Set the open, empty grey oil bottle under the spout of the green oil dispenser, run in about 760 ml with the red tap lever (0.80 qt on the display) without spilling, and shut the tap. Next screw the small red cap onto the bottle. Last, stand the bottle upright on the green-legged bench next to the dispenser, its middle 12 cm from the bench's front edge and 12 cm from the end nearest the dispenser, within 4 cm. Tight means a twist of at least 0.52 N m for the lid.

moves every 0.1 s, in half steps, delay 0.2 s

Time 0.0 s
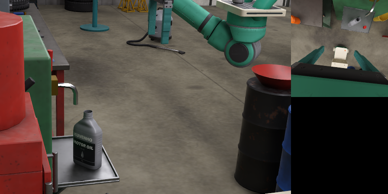C518 R514580656500600500469500595128e509545745

hold
R493514507498498504500
R481536518495494506500
R468562531491488511500
R458584541489484515500
R453592544487482516500e508578589
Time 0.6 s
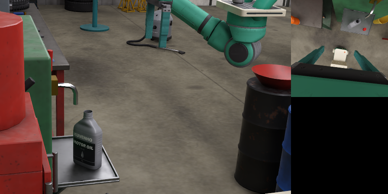C518 R511586659496600497466502594128e509549749

R451594545486482519500e529562599
R452594547486482519500e530578598
R452594547488482518500
R452592547486482519500
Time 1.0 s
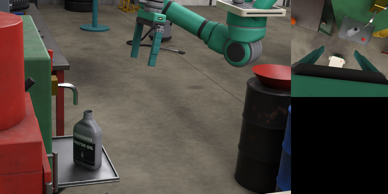C518 R500606669484598486453505588128e510565768

R454592546485482517500
R454594546485482517500
R453594544486484519500
R454592546486484519500
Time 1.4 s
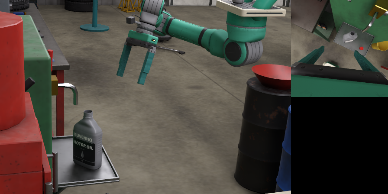C518 R489630680473592471438507578128e521599791

R454592546488482518500
R452592547488482518500
R454594546486484519500
R462578533490486517500
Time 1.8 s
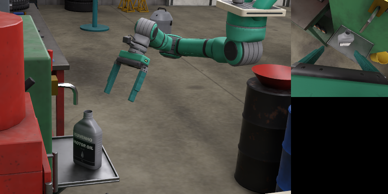C518 R478651691466584457427505568128e541628802

R471556515493492512500e547550504
R476542500496494508500e522486519
R479538497495494506500e508406540
R479540495495494506500e497370541
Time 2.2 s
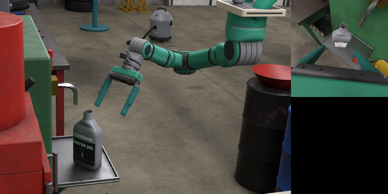C518 R472664694463578449421503562128e552641804

R477544484495494506500e480408516
R475544471495494506500e469460494
R478534471496496505500e472486488
R485522479e479496490
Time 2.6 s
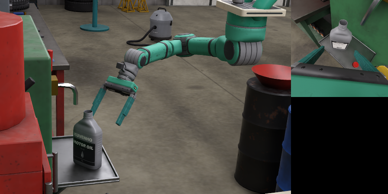C518 R467673691462574444418501557128e551621810

R493512490498498501500e488500493
R497506495e496500498
hold
hold
